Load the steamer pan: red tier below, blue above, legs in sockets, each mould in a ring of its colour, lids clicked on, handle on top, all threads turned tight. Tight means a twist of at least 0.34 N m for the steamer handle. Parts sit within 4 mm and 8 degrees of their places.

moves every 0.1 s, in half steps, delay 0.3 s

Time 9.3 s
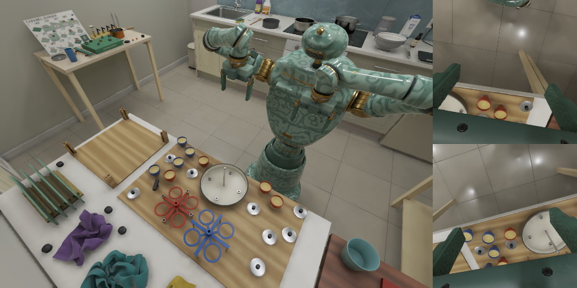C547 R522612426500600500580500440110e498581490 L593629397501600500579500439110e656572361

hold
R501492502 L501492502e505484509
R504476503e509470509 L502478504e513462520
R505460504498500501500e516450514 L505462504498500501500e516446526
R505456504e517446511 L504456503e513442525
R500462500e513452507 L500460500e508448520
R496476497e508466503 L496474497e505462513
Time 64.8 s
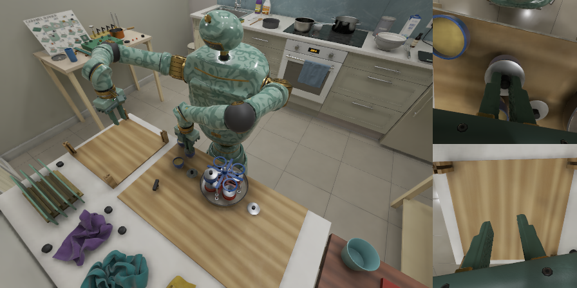C547 R400634408500600501462500407032e381589478 L470676407500600500582500442012e520591363

L500520500
L502500499
L506474495
L519444485e532466488
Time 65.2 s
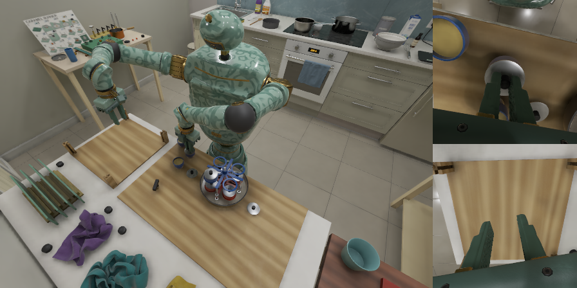C547 R400634408500600500462500407032e382589478 L470677407500600500582500442012e520591363

L536426479
L551424469
L557430462
L564436458
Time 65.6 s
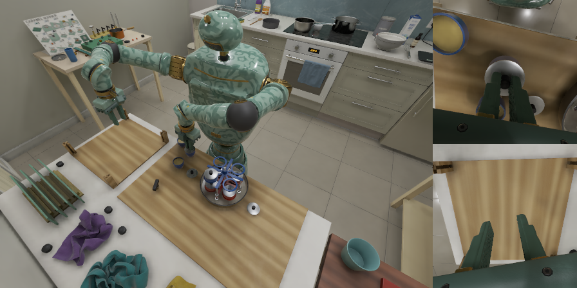C547 R400635408500600501462500407032e381590478 L471671405500600500582500442012e523587362

L566442454
L572448452
L574456451
L576462447
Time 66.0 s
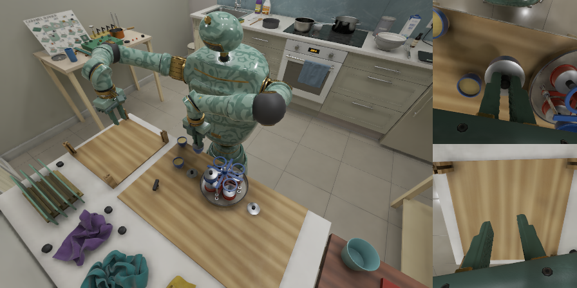C547 R400634408500600500462500407032e381590478 L483656397499600500582500442012e540577358

L578470446e609506493
L580478445e608520496
L580486445e606524504
L580496445502500499500e601528513
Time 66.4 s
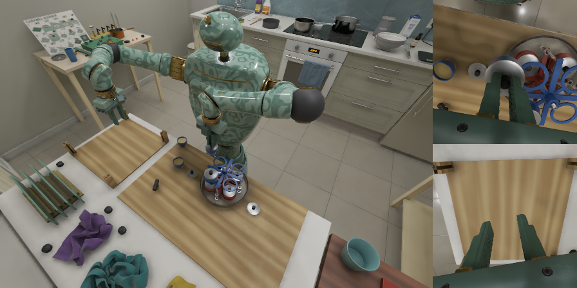C547 R400634408500600501462500407032e381590478 L499646385499600499582500442012e563573355

L571502450e589532515
L550510465
L528514481
L512510492
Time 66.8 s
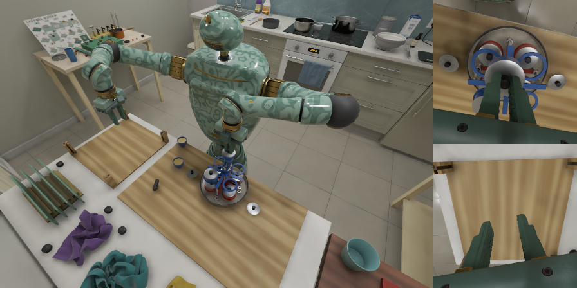C547 R400634408500600501462500407032e381590478 L517643373499600500582500442012e587579356

hold
hold
hold
L504510498
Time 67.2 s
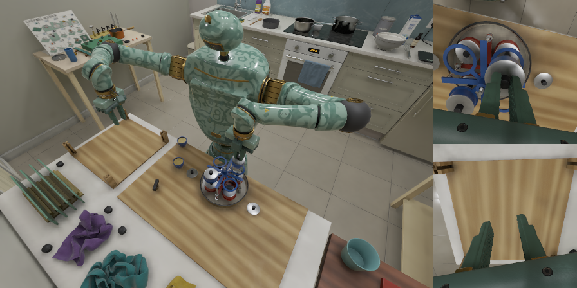C547 R400634408500600501462500407032e381589478 L524646368500600500582500442012e596584357

L505522497
L504532498
L502538499
L502532499
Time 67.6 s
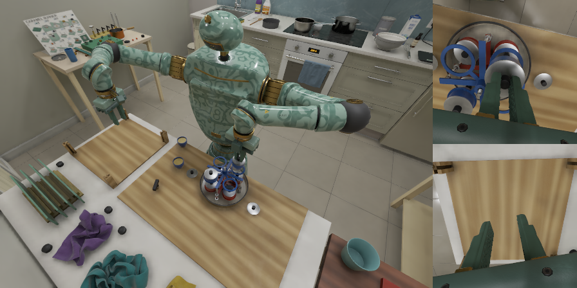C547 R400634408500600501462500407032e381589478 L524648367500600500582500442012e596584357

L502520499500500500520
L501508502
hold
hold
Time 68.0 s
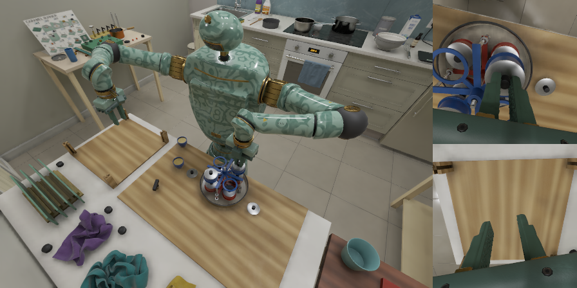C547 R400634408500600501462500407032e381589478 L525655367500600500582500442012e596589356

L500498500
L500486500
L502472499
L506464490
L511464478500498500500
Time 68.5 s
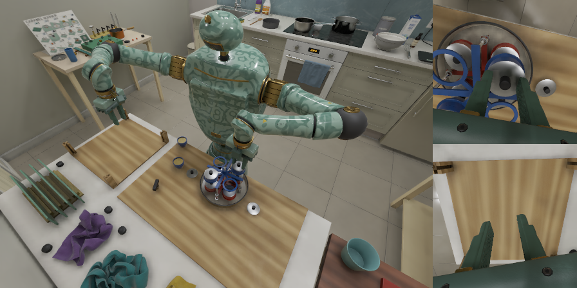C547 R400634408500600501462500407032e381589478 L525656367500600500582500442032e596589355

L521476458500494500500
L530496441500492500500
L537522432498492501500
L537546427498490501500
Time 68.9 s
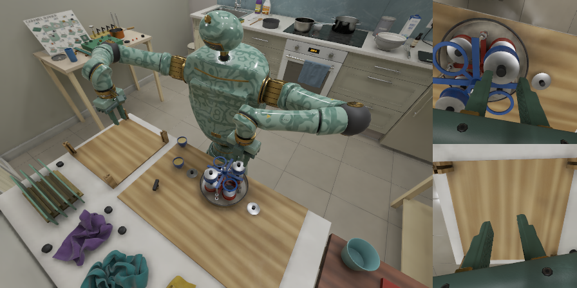C547 R400634408500600501462500407032e381589478 L526648364500600500582500443032e598586358

L533564433499490498500
L530572440499494498500
L524576447498494501500
L521576458498494501500
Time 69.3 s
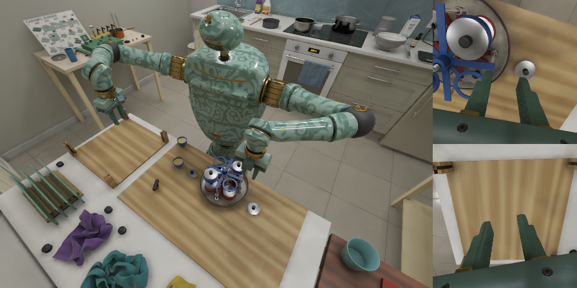C547 R400634408500600501462500407032e381589478 L533653350499600500586501449032e606593360

L515560472
L506538486
L502518495
hold
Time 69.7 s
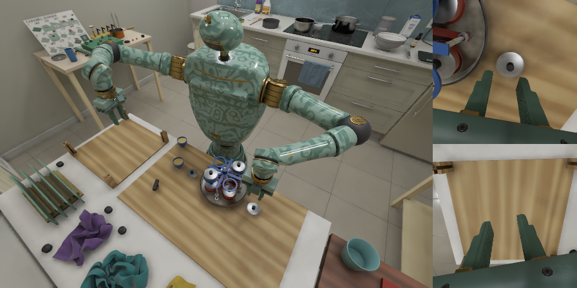C547 R400634408500600501462500407032e381589478 L539669338500600501588500453032e608601359

hold
L499498503
L499500503
L500510500
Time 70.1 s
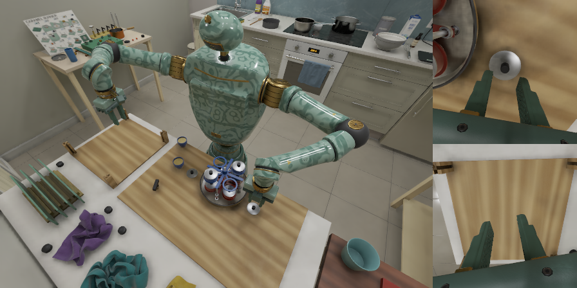C547 R400634408500600501462500407032e381589478 L540675336500600500588500453032e608604359

L502522499
L502538499
L500548500
L500540500
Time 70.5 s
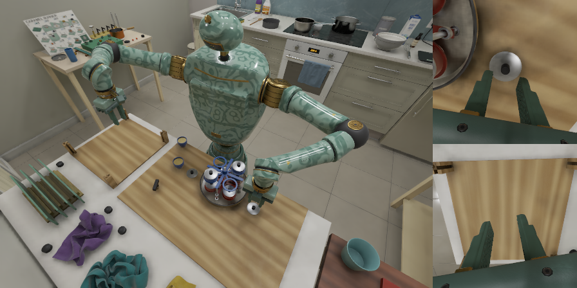C547 R400634408500600501462500407032e381589478 L540676336500600500588500453032e608604359

L500524500
L500510500
hold
hold
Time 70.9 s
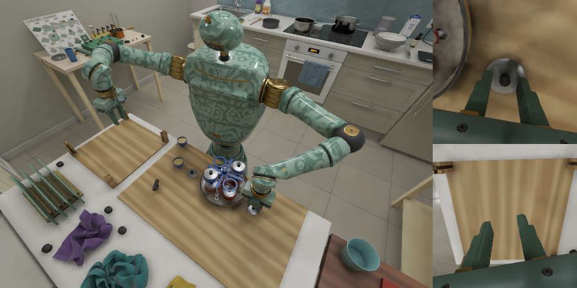C547 R400634408500600501462500407032e381589478 L540685336500600500588500453032e606607358

L501500502500500500468
hold
hold
hold
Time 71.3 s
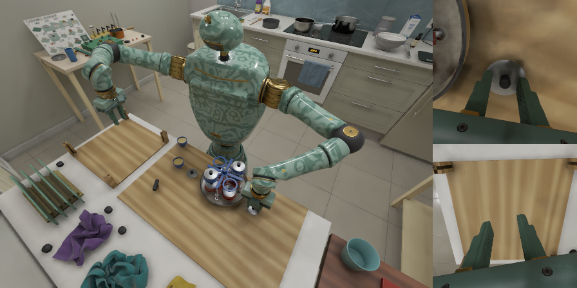C547 R400634408500600501462500407032e381589478 L540686336500600500588500453029e606608358

L500496500
L501482502
L499464503
L495436507
L490412512e505458506
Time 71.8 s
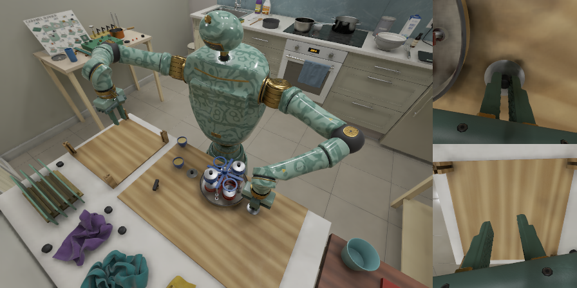C547 R400634408500600501462500407032e381589478 L540686336500600500588500453011e606608358

L482402523
L472402533
L463412542
L453422549
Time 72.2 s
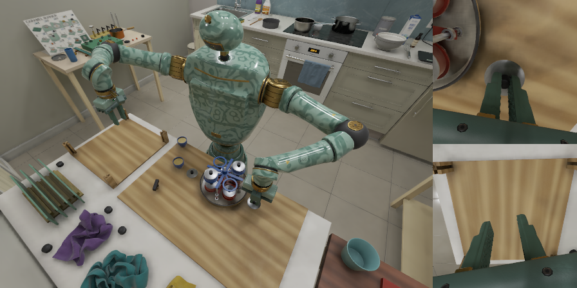C547 R400634408500600501462500407032e381589478 L539673337499600500588500453011e608603359

L445436560
L438452568
L432468573
L430484577500498500500
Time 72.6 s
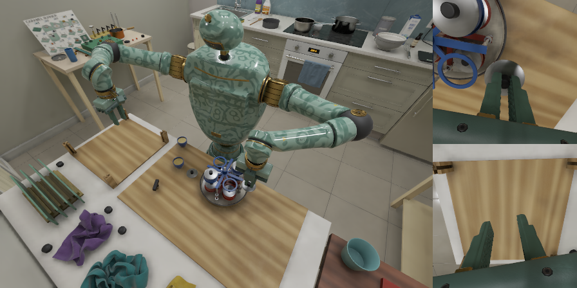C547 R400635408500600501462500407032e382589478 L531653346500600499588500453011e603592358

L428500578
L428510578
L428518578
L427524576
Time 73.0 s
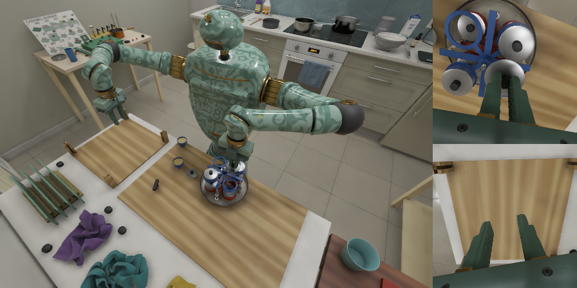C547 R400634408500600501462500407032e382589478 L516646361501600499589499454011e588582355

L429528575
L429530575
L429530575
L427530576
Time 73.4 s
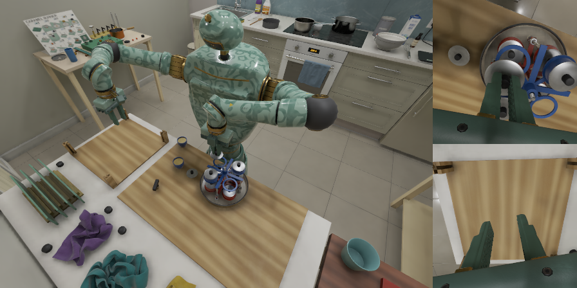C547 R400634408500600501462500407032e382589478 L500649378501600499589499454011e566577353

L428530573
L428530573
L427532576
L429532575
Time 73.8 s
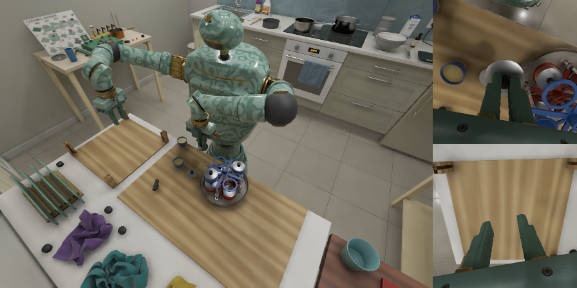C547 R400634408500600501462500407032e382589478 L485656395501600499589499454011e542577357

L429532573
L436532567
L453528549
L470522529
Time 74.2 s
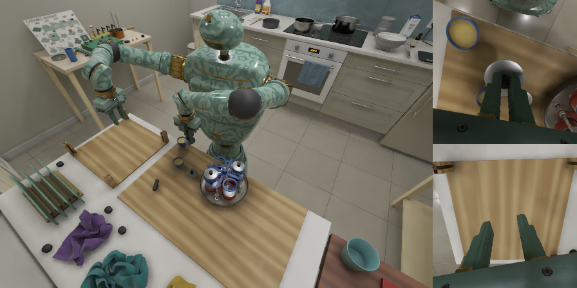C547 R400634408500600501462500407032e382589478 L469663411501600499589499454011e520580367

L487512514
hold
L500500500
hold
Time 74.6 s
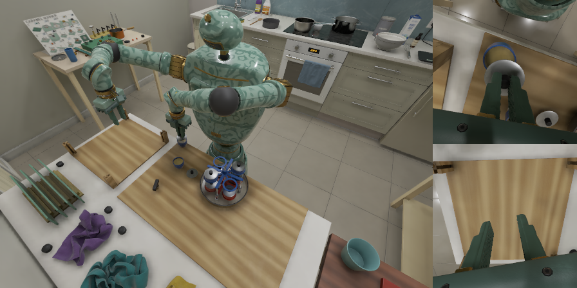C547 R400634408500600501462500407032e382589478 L459669422500600500589500454011e508585376

L500500500
L500508504
L500518509
L501526511
L501530511
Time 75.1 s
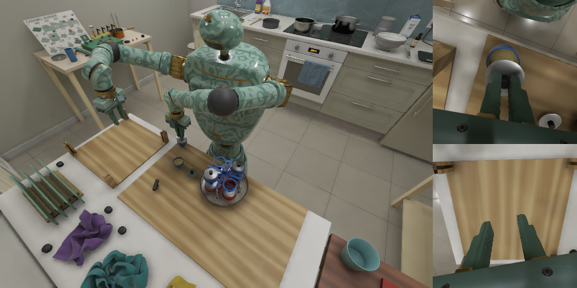C547 R400634408500600501462500407032e382589478 L458669423500600500589500454011e507586377

L501526506
L501522502
L500518500
L499522498
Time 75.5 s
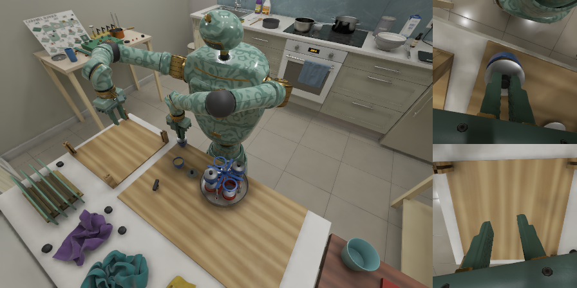C547 R400634408500600501462500407032e382589478 L458675425500600500589500454011e505589378

hold
L501518497
L501496497
L502466499
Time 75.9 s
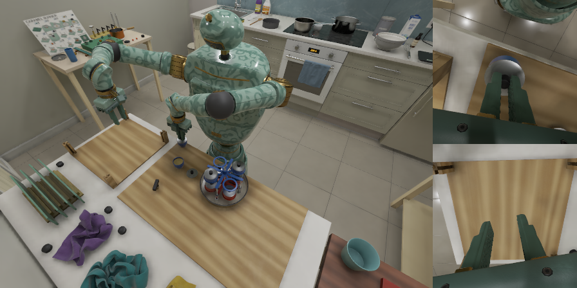C547 R400634408500600500462500407032e382589478 L458677425499600500589501454011e505590378

L505428497e519458497
L517408489e534446487
L537414467e551448472
L556428446e569456455
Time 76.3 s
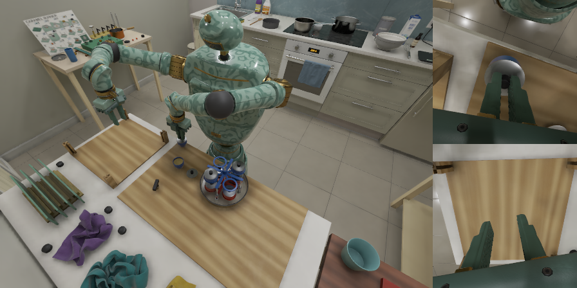C547 R400635408500600501462501407032e381589478 L458674425500600500589500454011e505588378

L566442436
L571450432
L570450430
L571450432
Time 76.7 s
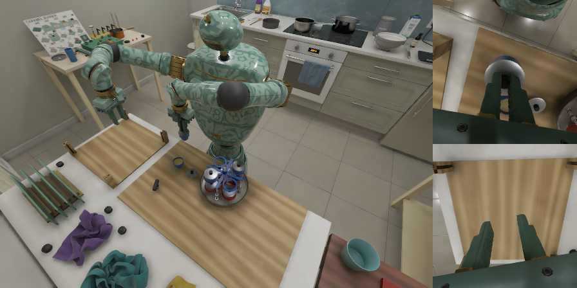C547 R400634408500600500462500407032e381589478 L465656418499600500589501454011e517577371

L571452432
L571452429
L573454428
L572460431e604504484
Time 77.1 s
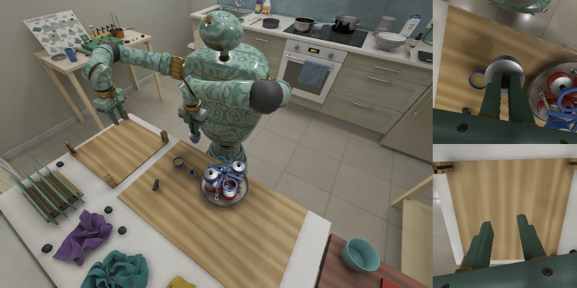C547 R400634408500600500462500407032e381590478 L480645402499600500589501454011e538571361

L569472433
L563488438
L545520456
L526548473
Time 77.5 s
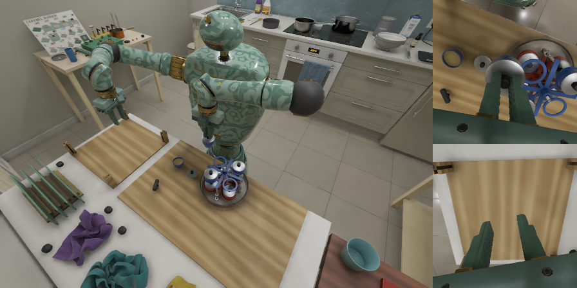C547 R400634408500600500462500407032e381590478 L496636387499600500589501454012e562570357

L513552486
L504540495
L503520501
L502504504
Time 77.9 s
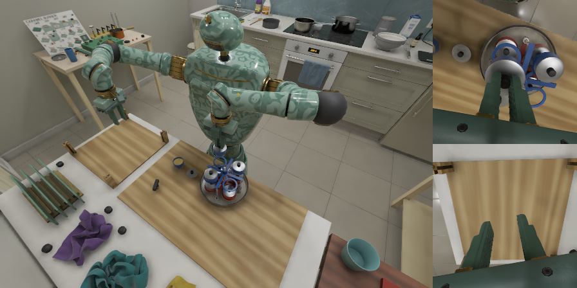C547 R400634408500600500462500407032e381590478 L506640376500600500589500454012e575576354

hold
L500498500
hold
hold
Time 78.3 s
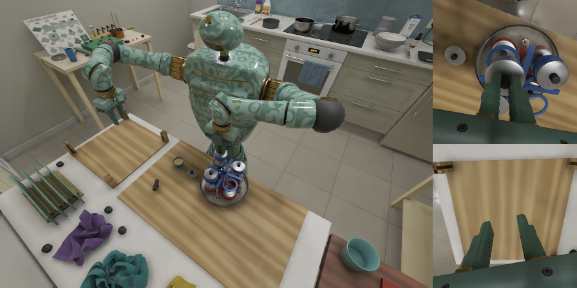C547 R400634408500600501462500407032e381590478 L507646376500600499589500454012e575579353

hold
L499508503
L497522504
L497534504
L498538501
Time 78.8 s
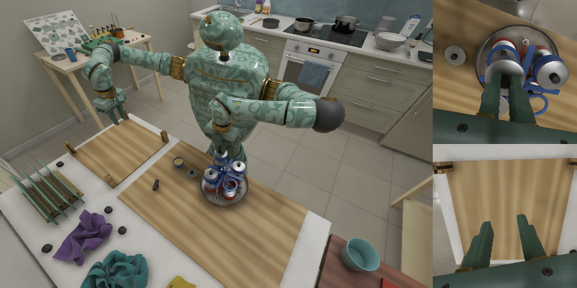C547 R400634408500600501462500407032e381590478 L507646376500600499589500454012e575579353

L500530500
L501518502500500500520
L501508502
L501502502
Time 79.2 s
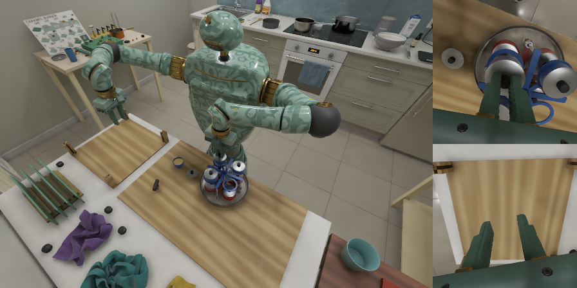C547 R400634408500600501462500407032e381590478 L506653376500600500589500454012e573583351

hold
L503498501
L500486500
L498472501
L490464503
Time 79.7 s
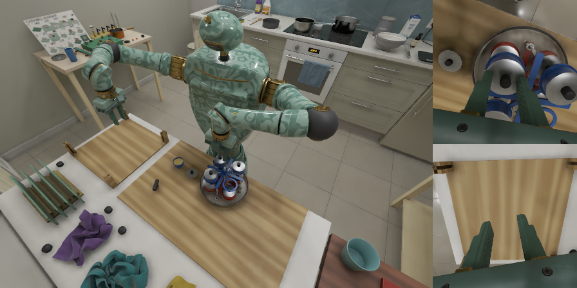C547 R400634408500600501462500407032e381590478 L506655376500600500589500454032e572585350

L479464504500502500500
L455476505500506500500
L433494505500508500500e431504497
L424522506500510500500e419522495
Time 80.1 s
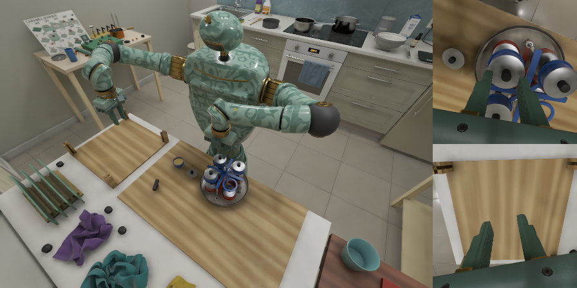C547 R400634408500600501462500407032e381590478 L505650376500600500589500454032e572581352

L426548505500510500500
L435566504498508501500
L444576504498506501500
L450580503501506502500
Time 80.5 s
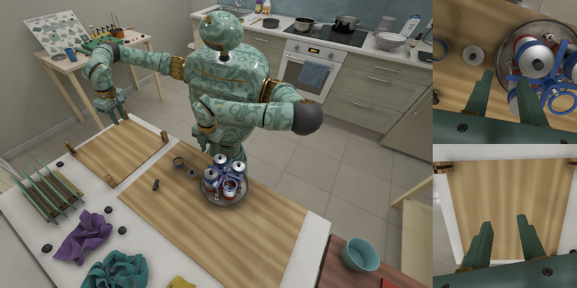C547 R400634408500600501462500407032e381589478 L492649377501600500586499449032e559581351

L458574501501506502500
L474558502
L486538503499502503500
L496518500
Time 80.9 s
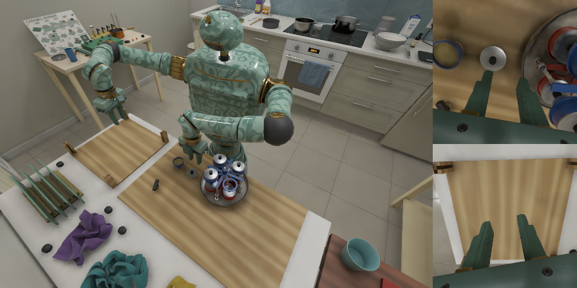C547 R400634408500600501462500407032e381589478 L478665378501600500583499444032e544592351

hold
hold
hold
L499510503
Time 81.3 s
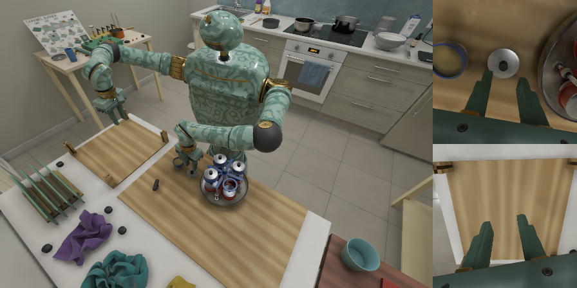C547 R400634408500600501462500407032e381589478 L474674379500600500582500443032e539599351

L499524503
L499540503
L499550503
L499540503
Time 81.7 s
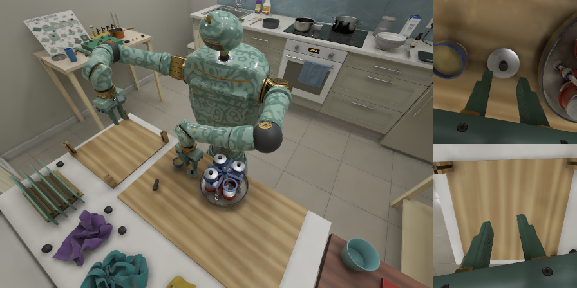C547 R400634408500600501462500407032e381589478 L474675379500600500582500443032e539600351

L501526502
hold
hold
hold
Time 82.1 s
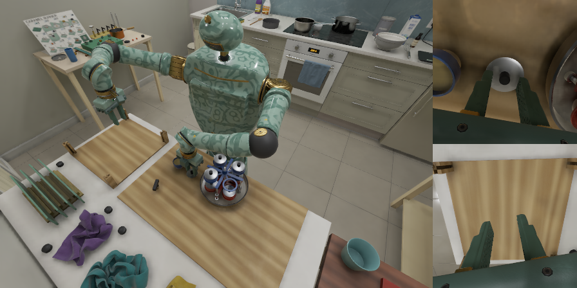C547 R400635408500600501462500407032e381589478 L474685379500600500582500443032e537606351

L500500500500500500468
hold
hold
hold
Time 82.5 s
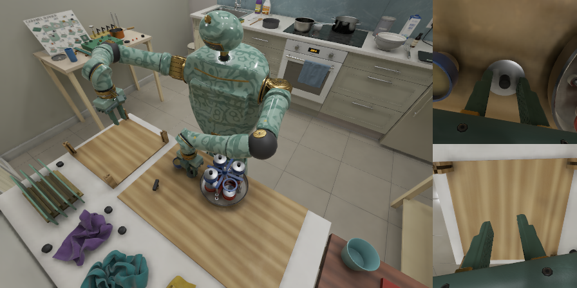C547 R400634408500600501462500407032e381589478 L474686379500600500582500443032e537607351

L501492502
L501480502
L497460504e498480501
L491438509
L478430514
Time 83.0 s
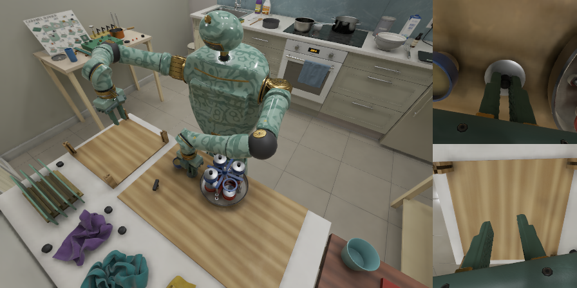C547 R400635408500600501462500407032e381589478 L474686379500600500582500443012e537607351

L461434525
L448454534
L439474538
L447494532498500501500
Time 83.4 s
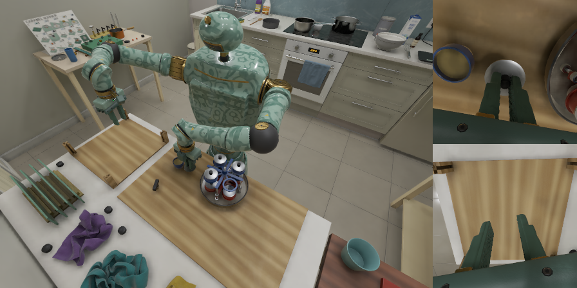C547 R400634408500600501462500407032e381590478 L471674381500600500582500443012e536599352

L467508519
L487512509
hold
hold
